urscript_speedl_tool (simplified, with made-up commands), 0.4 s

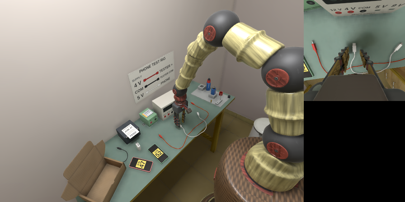R 88 796 723, -1 100 2, 83 0 56, 39. Base. Camera 844, -9 63 77, 99 14 0

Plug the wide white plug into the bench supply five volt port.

speedl(in_tool([-0.007, 0.001, 0.016, 0.00, 0.00, 0.02]), a=5)
rq_move(205)
set_base([0.000, 0.000, 0.000])
